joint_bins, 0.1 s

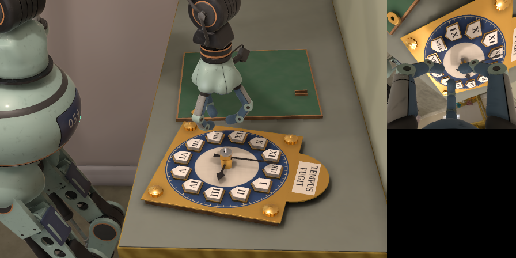R joints 19 27 103 3 43 38, 452 -162 95, -1 0 -100, 51 -86 0, 31, tips 0 -23 133, 20 12 133, -21 12 133. Torso joints 287. Base. Camera 597 -1147 781, -16 80 -57, 99 16 -5

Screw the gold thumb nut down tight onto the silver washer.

124 125 134 128 125 117 56 128 128 128 128 128 128 128 128 128 128 128 128 128
